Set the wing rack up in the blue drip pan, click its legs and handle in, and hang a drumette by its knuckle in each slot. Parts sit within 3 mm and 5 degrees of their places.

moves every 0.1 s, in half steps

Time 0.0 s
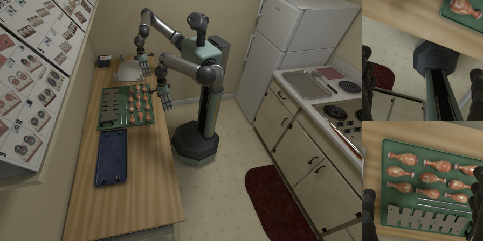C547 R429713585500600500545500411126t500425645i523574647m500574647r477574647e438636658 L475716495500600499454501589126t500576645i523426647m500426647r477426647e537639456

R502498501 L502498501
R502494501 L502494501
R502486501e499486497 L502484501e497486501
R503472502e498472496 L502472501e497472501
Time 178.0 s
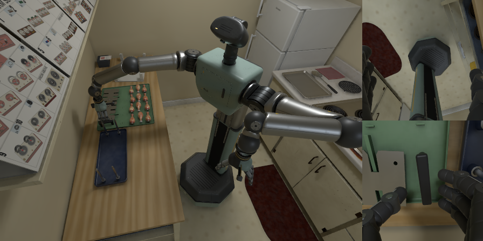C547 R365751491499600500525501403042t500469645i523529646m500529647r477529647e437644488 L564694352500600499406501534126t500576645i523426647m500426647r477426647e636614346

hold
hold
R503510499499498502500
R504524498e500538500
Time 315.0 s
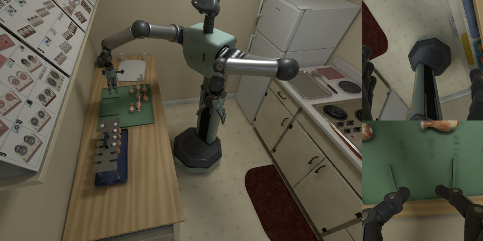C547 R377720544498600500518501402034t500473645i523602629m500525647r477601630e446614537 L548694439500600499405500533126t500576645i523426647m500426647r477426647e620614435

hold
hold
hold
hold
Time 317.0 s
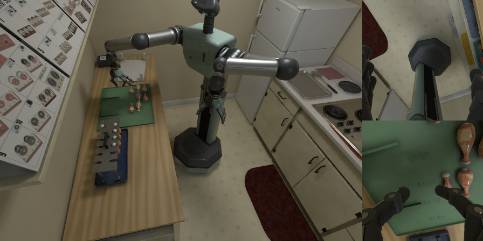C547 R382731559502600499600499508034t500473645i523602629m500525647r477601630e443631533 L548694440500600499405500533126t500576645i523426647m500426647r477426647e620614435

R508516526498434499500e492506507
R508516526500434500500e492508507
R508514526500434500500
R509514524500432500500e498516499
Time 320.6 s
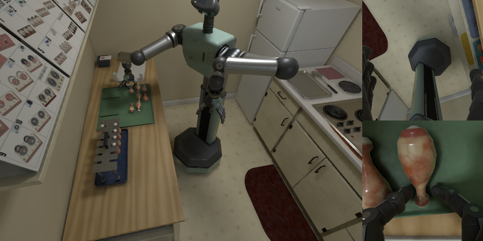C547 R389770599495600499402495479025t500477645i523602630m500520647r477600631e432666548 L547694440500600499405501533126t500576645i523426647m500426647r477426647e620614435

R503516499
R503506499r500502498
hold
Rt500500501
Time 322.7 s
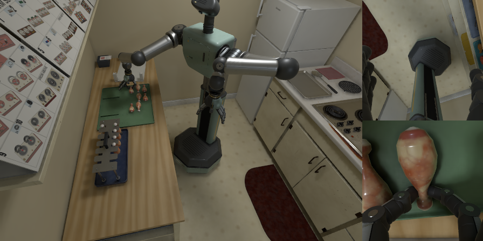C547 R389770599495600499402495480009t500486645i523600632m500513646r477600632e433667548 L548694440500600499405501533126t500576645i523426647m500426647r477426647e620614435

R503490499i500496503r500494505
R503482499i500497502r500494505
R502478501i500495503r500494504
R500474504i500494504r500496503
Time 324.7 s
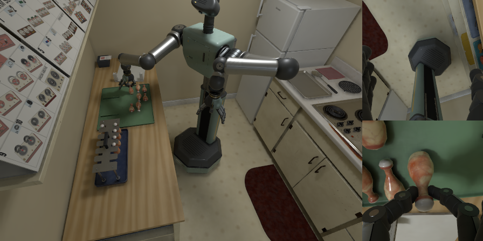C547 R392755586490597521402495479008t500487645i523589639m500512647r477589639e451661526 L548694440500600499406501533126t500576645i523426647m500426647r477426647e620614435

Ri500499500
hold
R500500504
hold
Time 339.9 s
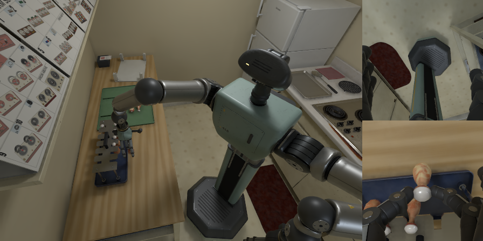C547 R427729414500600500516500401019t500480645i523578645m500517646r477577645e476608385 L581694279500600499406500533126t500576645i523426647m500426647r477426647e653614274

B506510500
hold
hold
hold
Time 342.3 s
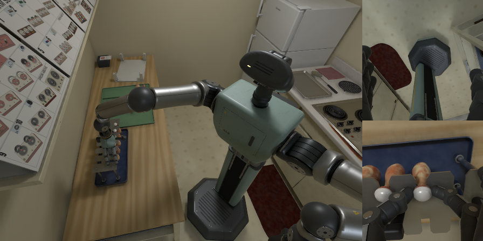C547 R405733405496600500518500402020t500480645i523578645m500518647r477577645e468618387 L581694277500600499406501533126t500576645i523426647m500426647r477426647e653614271

Rt500499500
Rt500499500m500501499
Rt500498500
Rt500494500i500502499m500505500r500502499
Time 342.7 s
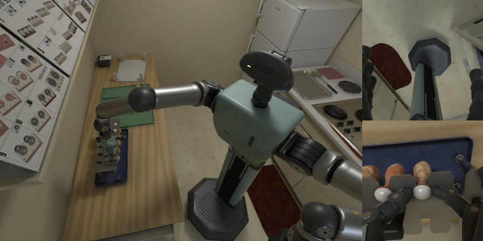C547 R405733405496600500518500402023t500478645i523578645m500519646r477578645e468618387 L581694277500600499406501533126t500576645i523426647m500426647r477426647e653614271

Rt500493500i500513493m500506500r500512494
Rt500495500i500518489r500517491
Rt500498500i500518488m500503500r500516490
R501490503i500512491r500513491
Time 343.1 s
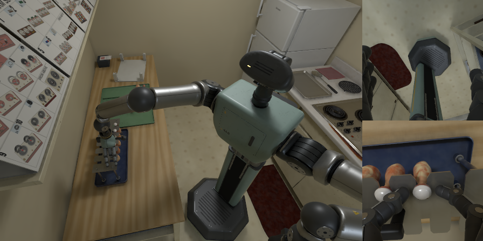C547 R405733405496600500518500402034t500473645i523596635m500525646r477594636e468618387 L581694277500600499406501533126t500576645i523426647m500426647r477426647e653614271

R501474503i500508494r500509493
R509466521500488500500i500505496m500500501r500506495
R522468554498466499500r500503497
R534482582497450498500
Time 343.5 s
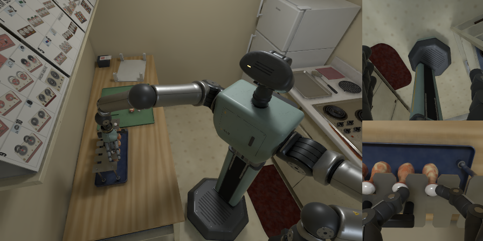C547 R408726413497600499534500406035t500473645i523601631m500525647r477600632e469615387 L581694276500600499406501533126t500576645i523426647m500426647r477426647e653614271

R538496598497440498500i500502498r500503497
R539506605498436499500
R539508605499436497500
R540506604499436497500
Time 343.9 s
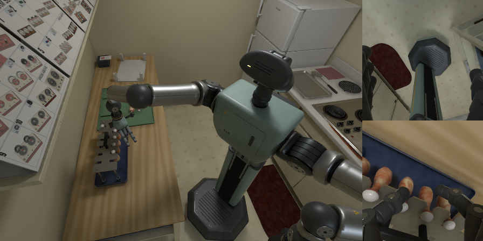C547 R416728435499600498573499432034t500473645i523601631m500525647r477600632e465619392 L581694277500600499406501533126t500576645i523426647m500426647r477426647e653614271

R542506604499436497500
R542506604498434499500
R540506604498434499500
R542508604501434498500
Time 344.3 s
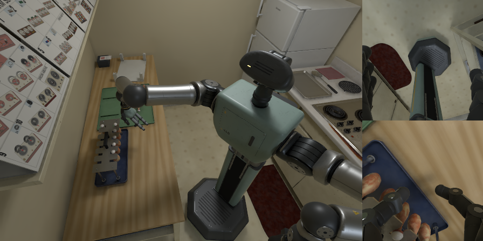C547 R425729457502600498597497475034t500473645i523601631m500525647r477600632e459626401 L581694277500600499406501533126t500576645i523426647m500426647r477426647e653614271

R541508602501436498500e475530555
R538520595500442500500e479514561
R530542577500452500500e481526558
R523568552501466498500e483546541
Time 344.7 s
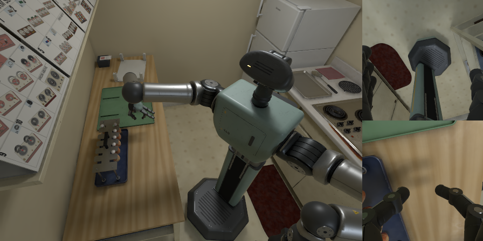C547 R432737476504600500599496514034t500473645i523601631m500525647r477600632e454631414 L581694277500600499406500533126t500576645i523426647m500426647r477426647e653614271

R512588523e488562525
R504586505502498501500
R501562498
R503534499
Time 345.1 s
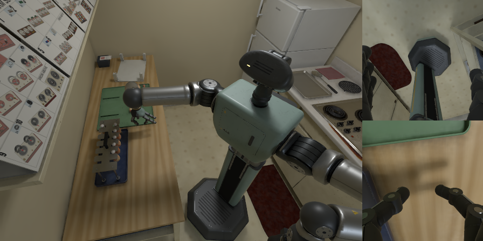C547 R433753477504600501598496517034t500473645i523601631m500525647r477600632e452643418 L581694277500600499406501533126t500576645i523426647m500426647r477426647e653613271

R504510500
hold
R502498501
hold
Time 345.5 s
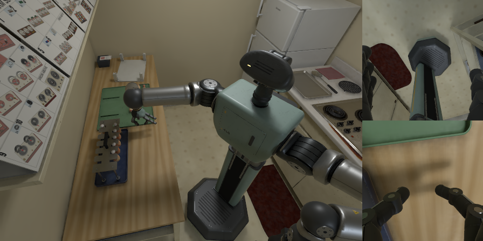C547 R433754477504600501598496517034t500473645i523601631m500525647r477600632e452644418 L581694277500600499406501533126t500576645i523426647m500426647r477426647e653613271

B498497500
B494490500
B488479500
B482469501
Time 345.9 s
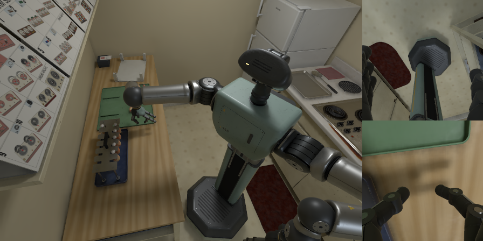C547 R432753483504600502598496517034t500473645i523601631m500525647r477600632e451644423 L580694282500600500406500533126t500576645i523426647m500426647r477426647e652614276

B477459501
B473452501
B469447501
B468445501
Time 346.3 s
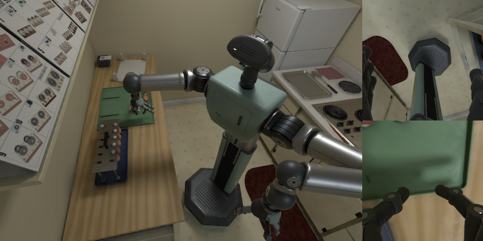C547 R426754508504600501598496518034t500473645i523601631m500525647r477600632e446644446 L575693308500600499406501533126t500576645i523426647m500426647r477426647e648613299

B469445501
B470447501
B471451501
B476458500
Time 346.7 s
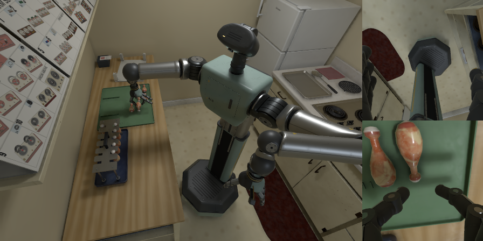C547 R420754533504600501598496518034t500473645i523601631m500525647r477600632e440644470 L570693333500600499405501533126t500576645i523426647m500426647r477426647e642613325

B480465500
B486476501
B492487501
hold
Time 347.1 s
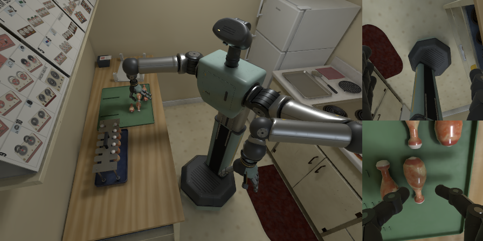C547 R418754543504600501598496518034t500473645i523601631m500525647r477600632e437644483 L568693344500600499405501533126t500576645i523426647m500426647r477426647e640614338

hold
hold
hold
hold
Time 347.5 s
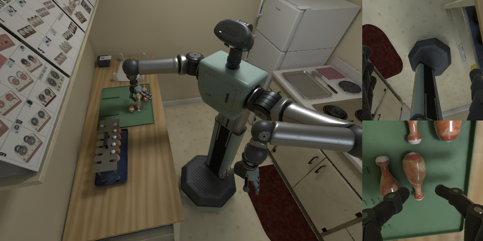C547 R418754541504600501598496518034t500473645i523601631m500525647r477600632e437644483 L568694342500600499405501532126t500576645i523426647m500426647r477426647e640613338

hold
hold
hold
hold
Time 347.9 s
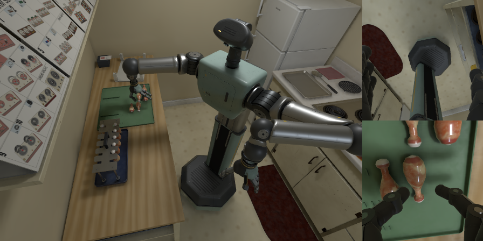C547 R418754542504600501598496518034t500473645i523601631m500525647r477600632e437644483 L568694343500600499405501533126t500576645i523426647m500426647r477426647e640613338

hold
R504508489t500503500i500502498m500496500r500503497
R503522474t500505500m500495500
R503540455501498503500
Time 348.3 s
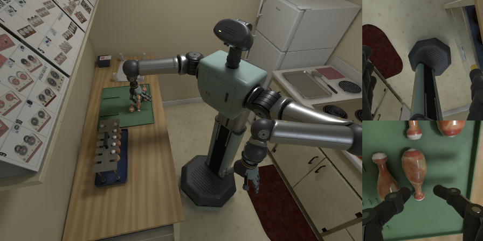C547 R418757538504600501598496518028t500476645i523601631m500521647r477599632e438645481 L568694343500600499405501532126t500576645i523426647m500426647r477426647e640613338

R504556445501496503500t500503499i500502498m500495498r500503497
R504560461t500508497i500499500m500486495r500501499
R502554485t500501500i500502498m500499500r500503497
R503536499t500500501i500504496m500504502r500504496
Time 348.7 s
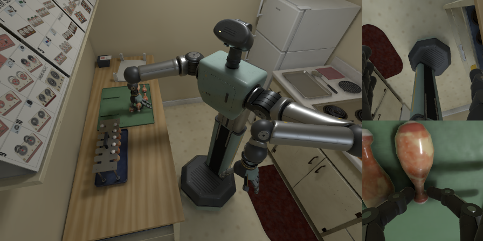C547 R418770531503600501598497520017t500480644i523598633m500514645r477598633e439652477 L568694342500600499405501532126t500576645i523426647m500426647r477426647e640613338

R502520504i500504496r500504496
R502508501i500504496m500504501
hold
R502504501t500498501i500504496
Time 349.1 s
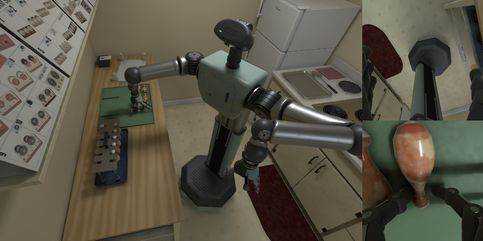C547 R418771531502600501598498520023t500480644i523598633m500520647r477598633e439654477 L568694343500600499405500532126t500576645i523426647m500426647r477426647e640613338

hold
Rr500504496
R502498501t500497502i500504496
R502494501
R502494501
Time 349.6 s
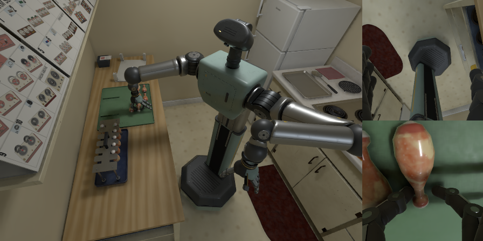C547 R418770531502600501598498520024t500478645i523598633m500520647r477598633e439653477 L568694343500600499405501532126t500576645i523426647m500426647r477426647e640613338

Rr500504496
Rt500501500i500506494
Rt500501499
Ri500504496
Rt500501499i500504496r500504496
Rt500505500m500496500r500505495
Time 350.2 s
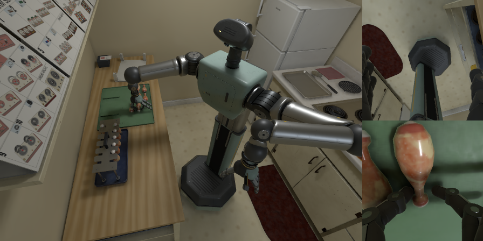C547 R418770531503600501598497520024t500478645i523598633m500520647r477597634e439653477 L568694343500600499405501532126t500576645i523426647m500426647r477426647e640613338

Rt500505500i500504496m500494500
Rt500505500
Rt500505500m500494500
Rt500505500m500495500
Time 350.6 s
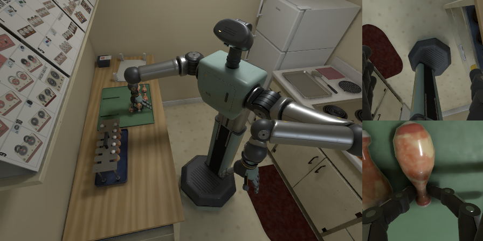C547 R418770531503600501598497520013t500484645i523598633m500514647r477598633e439653477 L568694343500600499405501532126t500576645i523426647m500426647r477426647e640613338

Rt500502499m500497499
Rt500503499i500502498m500495498r500503498
Ri500501500r500501499
R502496501t500504499i500499500m500494498r500499500
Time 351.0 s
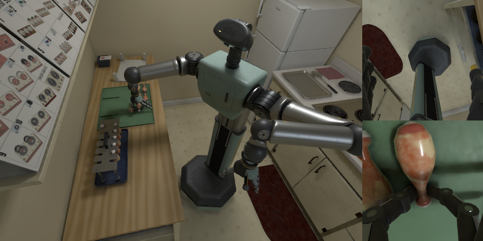C547 R418770531503600501598497520010t500484645i523597634m500512647r477599633e439653477 L568694343500600499405501532126t500576645i523426647m500426647r477426647e640613338

R501490503r500498502
R501482503i500497502r500495504
R502478501i500495503r500494504
R504474498i500496503r500497502
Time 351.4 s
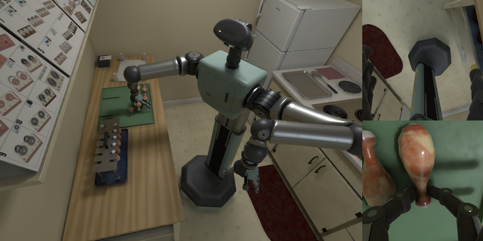C547 R418766531502600501598497520010t500485645i523593636m500512647r477593637e439651476 L568694343500600499405501532126t500576645i523426647m500426647r477426647e640613338

R505470491i500496503r500498501
R504468489r500498501
R504468493
R502470501
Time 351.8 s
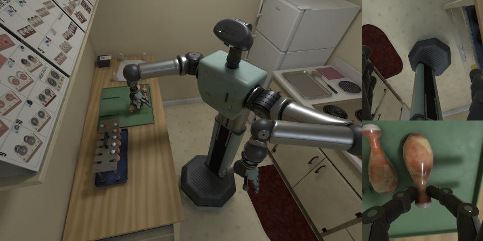C547 R418760529502600501598497520009t500485645i523591638m500512647r477591638e439646473 L568694343500600499405501532126t500576645i523426647m500426647r477426647e640613338

R499474509
R497476521496500500500
R493480535488500498500
R491486543481500496500
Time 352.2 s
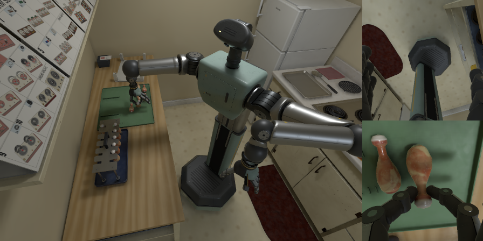C547 R417755535504600496598497520009t500485645i523591638m500512647r477590638e438644479 L568694343500600499405500533126t500576645i523426647m500426647r477426647e640613338

R489492547477500496500
R491494543479500497500
R493496537481500496500
R496496523487500499500
